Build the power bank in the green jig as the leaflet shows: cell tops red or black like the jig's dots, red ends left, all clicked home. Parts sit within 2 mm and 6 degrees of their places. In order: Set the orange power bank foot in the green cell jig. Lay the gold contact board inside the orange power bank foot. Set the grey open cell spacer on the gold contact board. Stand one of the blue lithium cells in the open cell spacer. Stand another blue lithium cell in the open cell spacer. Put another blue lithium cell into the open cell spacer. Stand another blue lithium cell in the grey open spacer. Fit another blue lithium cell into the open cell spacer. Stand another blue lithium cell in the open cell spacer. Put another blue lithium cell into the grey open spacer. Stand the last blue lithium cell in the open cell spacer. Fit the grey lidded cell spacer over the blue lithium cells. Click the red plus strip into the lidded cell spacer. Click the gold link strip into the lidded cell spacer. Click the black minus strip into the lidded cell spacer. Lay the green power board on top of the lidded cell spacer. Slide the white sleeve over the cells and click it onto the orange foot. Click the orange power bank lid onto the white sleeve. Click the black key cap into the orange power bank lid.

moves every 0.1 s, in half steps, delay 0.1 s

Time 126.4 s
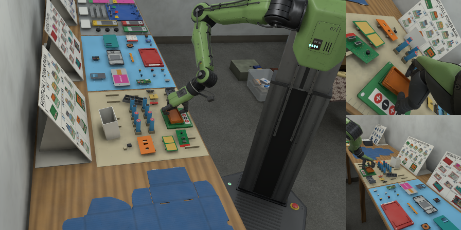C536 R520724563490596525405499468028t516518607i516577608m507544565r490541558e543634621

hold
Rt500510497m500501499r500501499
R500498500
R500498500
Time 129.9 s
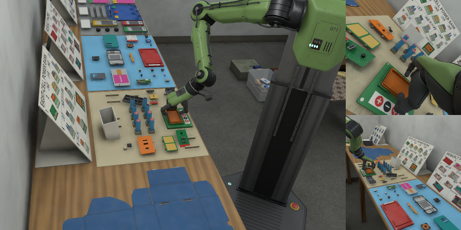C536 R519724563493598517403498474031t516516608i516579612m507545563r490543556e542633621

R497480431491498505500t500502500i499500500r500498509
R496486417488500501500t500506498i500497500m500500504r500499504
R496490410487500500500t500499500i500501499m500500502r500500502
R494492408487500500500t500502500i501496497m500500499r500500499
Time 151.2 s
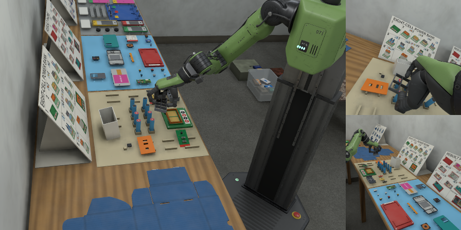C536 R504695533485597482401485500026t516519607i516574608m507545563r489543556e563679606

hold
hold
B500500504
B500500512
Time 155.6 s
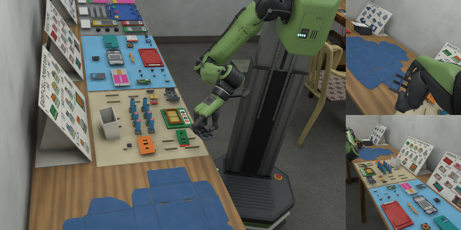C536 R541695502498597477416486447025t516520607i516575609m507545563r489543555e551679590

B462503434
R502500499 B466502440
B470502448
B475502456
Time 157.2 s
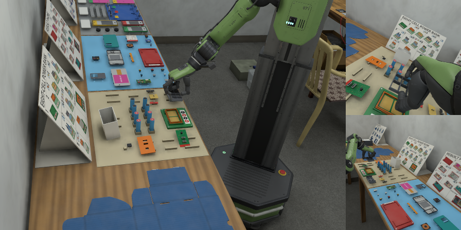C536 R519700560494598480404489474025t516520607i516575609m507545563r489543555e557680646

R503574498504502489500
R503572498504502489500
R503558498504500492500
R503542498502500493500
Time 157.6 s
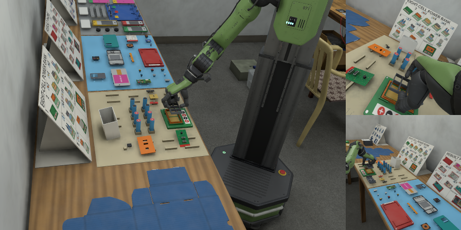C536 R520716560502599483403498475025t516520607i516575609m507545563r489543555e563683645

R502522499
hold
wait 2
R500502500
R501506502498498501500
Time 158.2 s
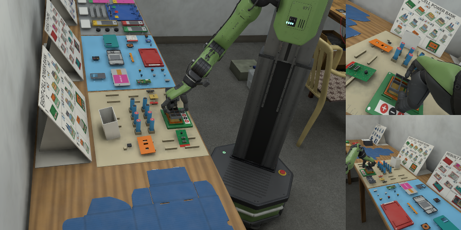C536 R520721559504599484403500475025t516520607i516575609m507545563r489543555e564684644

R501512502
R500514500499500498500
R502514499
R500512497
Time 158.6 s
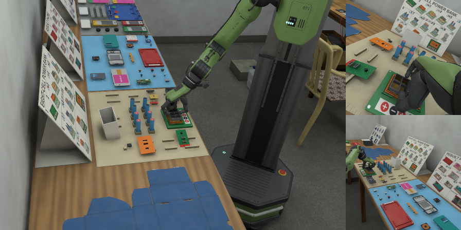C536 R521723560505598483403500474025t516520607i516575609m507545563r489543555e565685645

R500512500
R498512501500500500500
hold
hold
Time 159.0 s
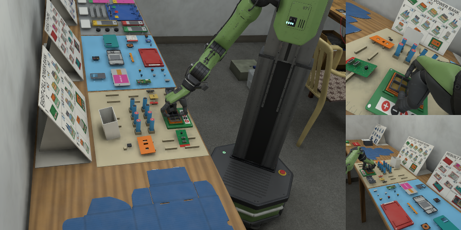C536 R520726560506598483403501474025t516519607i516574608m507545563r489543555e566685645

hold
Rt500504499i501495499
Rt499500500i500499500
Rt499499500i500502500
Rt498497501i499503500
Rt500497501
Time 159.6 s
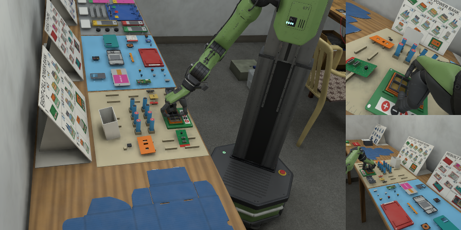C536 R520726560505598483403501474026t516519607i516574608m507545563r489543555e566685645

R502500499t501499500i500502500m500499505r500498504
Rt501500499r500498506
R502500499500500500500m500499505r500499505
Ri500500499m500500504r501499504
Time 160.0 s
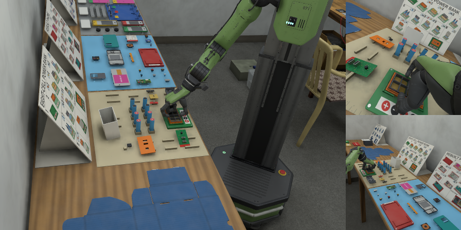C536 R520726560506598483403501474029t516517607i516577608m507544567r489542558e566685645

Rm500500505r501499504
Rt500499500r500499504
Rm500500503
Rm500500502r500500502
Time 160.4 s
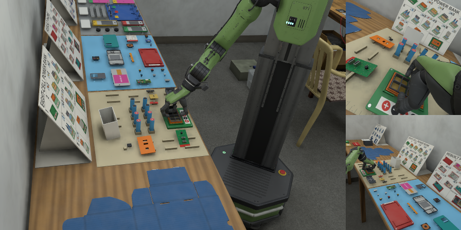C536 R521726560506598483403501474029t516517607i516577607m507544572r490541564e566685645

R500496500
R500484500e500484500
R500466500e500466500
R500454500e500456500
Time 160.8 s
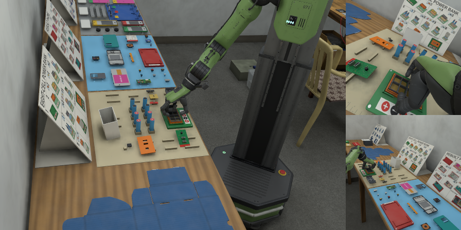C536 R521724560506598483403501474029t516516607i516577607m507544574r490541566e566684645

R500446500e497456500
R500450500e497456500
R498456501e500458500
R500460503e500458500
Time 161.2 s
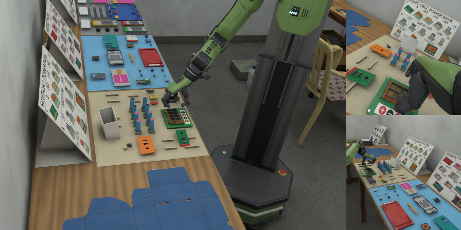C536 R521712559505598483403501474029t516516607i516577607m507544574r490541566e565674645

R500462500e500458500
R500472500e503462500
hold
hold
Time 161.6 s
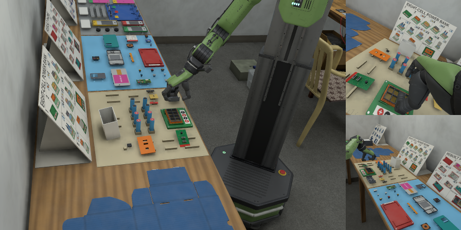C536 R520705560506598483403501474029t516516607i516577607m507544574r490541566e566665645

hold
hold
hold
R488500494504496502500t501508499i501492500
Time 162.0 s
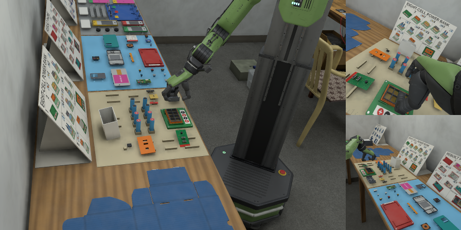C536 R520705560506598483403501474029t516516607i516577607m507544574r490541566e566664645

R473504488508492504500t500505500i500499500
R458510482512488506500t500504499i500497499m500500499r500500499
R447512478516484508500t501504500i501495500m500500501r500500501
R439512474517482509500t501501500i501495500
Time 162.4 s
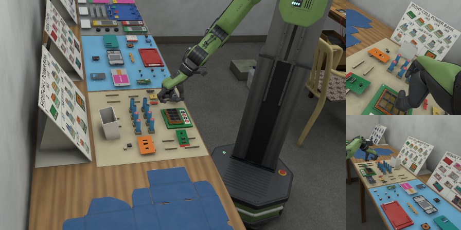C536 R515707558503599489405500469022t516522606i516574607m507544574r490541566e564664640

R435512472517482509500i500496501r500500501
R438512475516482508500t500502500i500496500
R443510479515484506500t500503500
R454508483512486506500t500504500
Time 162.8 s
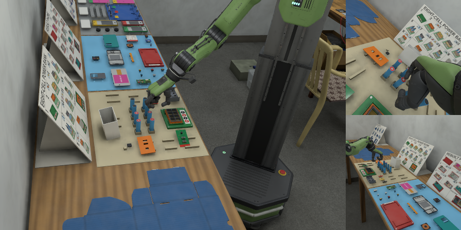C536 R500710552497600504411499455017t517524606i517568608m507544575r490541566e559661628

R467504487508490504500t500499500
R484502495504496502500t500502499i501496499m500500498r500500498
Rt500499500i500499500m500500499r500500499
Rt500503499i500497499m500500499r500500499
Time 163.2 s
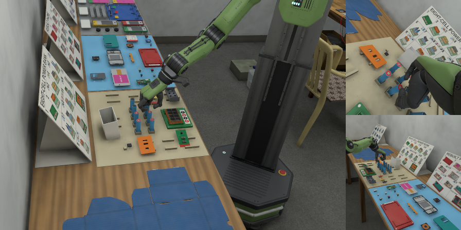C536 R494711549495599509414500450013t517526606i518565607m507544574r490541566e556658621

Rt500501501i499502501m500500501r500500501
hold
R500510503
R498520504500498500500i500501500
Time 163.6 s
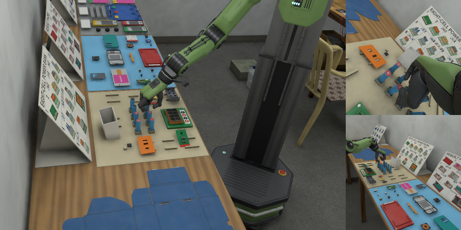C536 R494711550495599509414500450012t517528607i517566608m507544574r490541566e556658621

R500524503500496500500
R500522500
R500518500500498500500
R500510500500498500500
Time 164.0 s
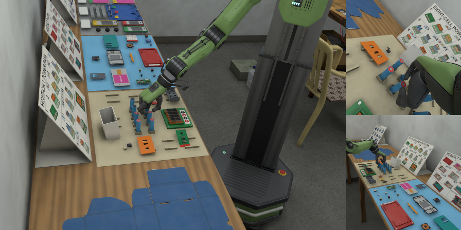C536 R494716550495599509415500448012t517528607i517566608m507544574r490541566e557658621

R500506500
hold
hold
Rt500505500i500496500
Ri501495500
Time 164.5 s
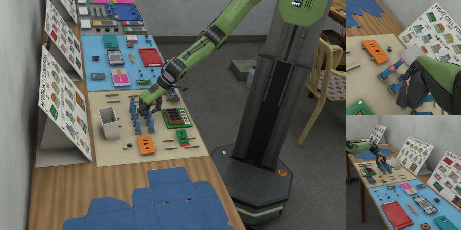C536 R493718550495599509415500447012t517528607i517566608m507544574r490541566e557658620

hold
Ri501495500
Rt501499499i500499499
Rt501502498i500497498m500500498r500500498
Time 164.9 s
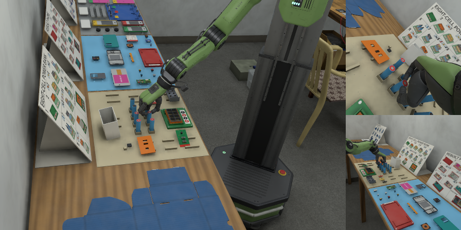C536 R493718550495599509415500447006t517532607i518562608m507544574r490541566e557658620

Rt501505496i501495496m500500497r500500497
Ri501495497
R500496500t500506498i501493498m500500497r500500497
R500488500m500500497r500500497
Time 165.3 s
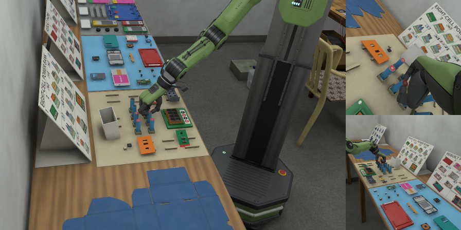C536 R493718550495599509415500447005t518532605i518561607m507544572r490541564e557658620

R503478500500502500500m500500497
R511466501500502500500t501506497m500500497r500500497
R525458503501500502500m500500497
R553466510501492502500
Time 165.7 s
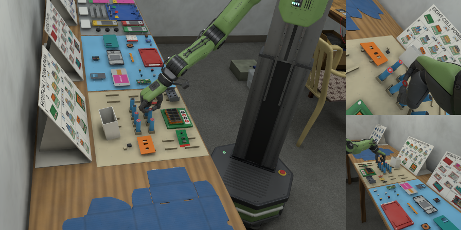C536 R494713550494599509414500448005t517532606i518560608m507544568r490541560e557658622

R578480516500486500500m500500497r500501497
R583490516500484500500
R577496514499486498500
R560500509500488497500t500506497m500501498r500501499
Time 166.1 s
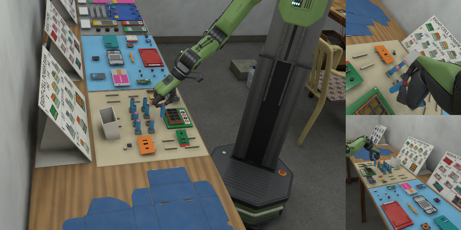C536 R508708553492599509419499441005t518532606i518560608m507544565r490541557e562663631

R543502507500492497500
R524502502
hold
hold
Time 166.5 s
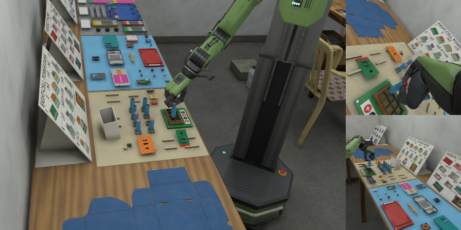C536 R518708555493599508423500436005t518532606i518560608m507545563r490542556e566665636

hold
R500500500500498500500
hold
R501506502497494502500
R503512500496490505500
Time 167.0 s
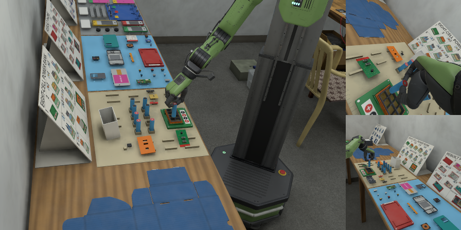C536 R518708555493599508423500436006t518532606i518560608m507545563r490542556e567665636

R501516502498492504500
R501514502498496501500
R503514500
R502512499500498500500
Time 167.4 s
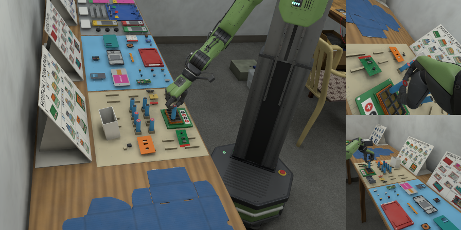C536 R518711555490599506427497432006t518532606i518560608m507545563r490542556e568666638

R500506500
hold
hold
R500504500
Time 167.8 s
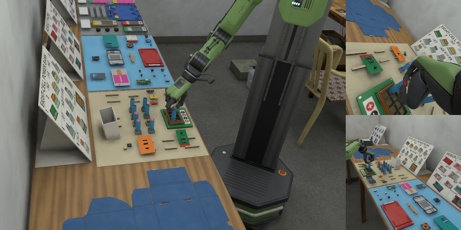C536 R518713555490599506428497431006t518532606i518560608m507545563r490542556e568666638

R500508500498498501500
R500510500
R500508500t500504498i501494497r500501500
Rt500501499i500498499r500501500
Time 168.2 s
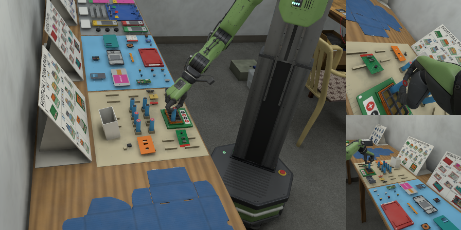C536 R518714555490599505428496430006t518532606i518560608m507545563r490542556e568666639

Rt500499500i500501500r500499500
Rt500497500i500502500r500499500
Rt500496502i500503500
Rt500497501
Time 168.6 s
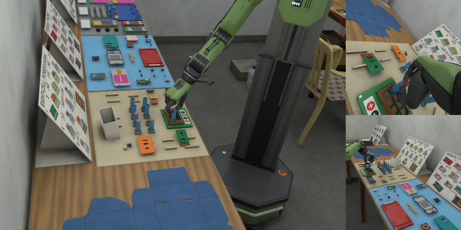C536 R518715555490599505428496430008t518531606i518562608m507545563r490542556e568666639

Rt500499500i500503500m500500501r500500501
Rm500499505r500499505
R500498500i500501500m500500506r500498506
R500488500m500500506r500498506
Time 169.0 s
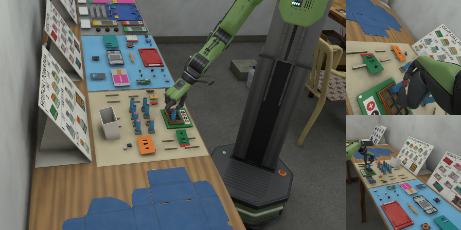C536 R518714555490599505428496430011t518528607i518565608m507544566r490541559e568666639

R499478498500502500500m499500506r500499505
R485474487500506500500r500500504
R467474470501506502500t500499500m500499504
R446488453504508499500
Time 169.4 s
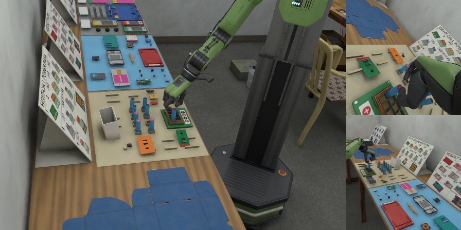C536 R516710553489599505426495432011t518528607i518565608m506544572r490540565e567665637

R433500443503508498500
R434506445502508496500
R442508454502506496500
R455506469500504497500
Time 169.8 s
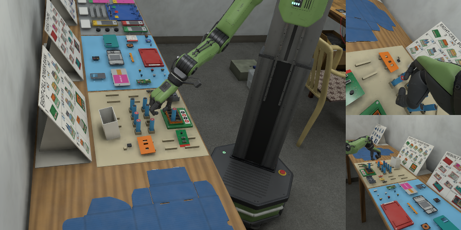C536 R502710541492599508422499437012t518528607i518565608m507543574r490540566e561661620

R471504479499504498500
R485502491
R496500498500500500500
hold
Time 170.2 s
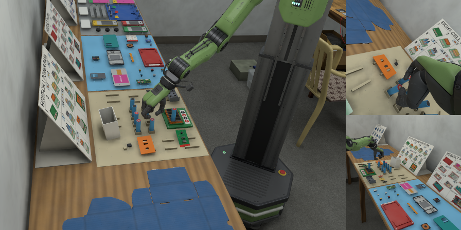C536 R497711537494599508421500439012t518528607i518565608m507543574r490540566e558656611

hold
R500510503
R498522504500498500500
R498526501
R500522500500498500500
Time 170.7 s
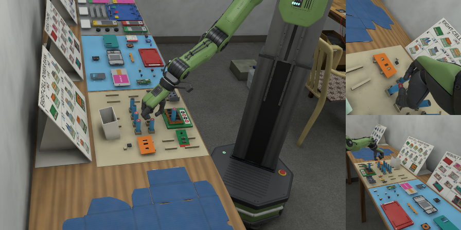C536 R497713538494599508422500438012t518528607i518565608m507543574r490540566e558656611

R500516500500498500500
R500512500
hold
hold
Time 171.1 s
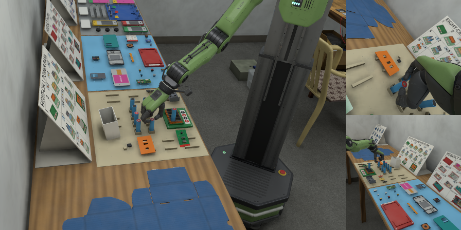C536 R497717538494599508422500437012t518528607i518565608m507543574r490540566e559656610

R500500500t500505500i500495500
hold
Ri500495500
Rt500501499i500499499
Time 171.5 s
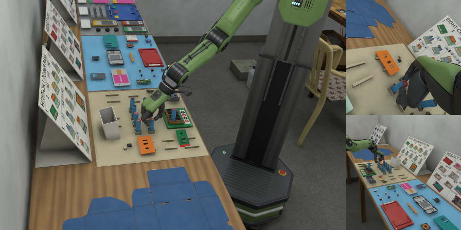C536 R497718538494599508422500437007t518531607i518562608m507543574r490540566e559656610

Ri501497498m500500499
Rt500503497i501495497m500500497r500500497
R500496500t500505497i501493497
R500486500m500500497r500500497
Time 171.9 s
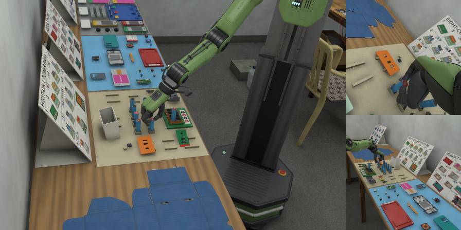C536 R497718538494599508422500437006t518531606i518561607m507543573r490540565e559656610

R501474502500502500500t500506498i501492497m500500497r500500497
R506460508500504500500m500500497r500500497
R513450517500508500500t501506498m500500497
R527446538500510500500t501506497m500500497r500500497
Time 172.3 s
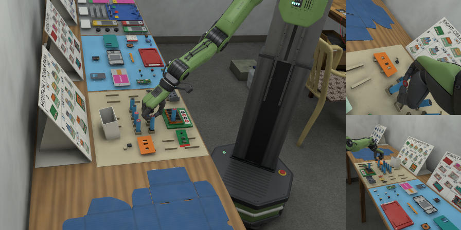C536 R497712539493599508421500438005t517532606i518560608m507543569r490540561e558657612

R539446556500514500500
R543452562502514499500m500500497r500501497
R541458559502514499500
R534468547500512500500
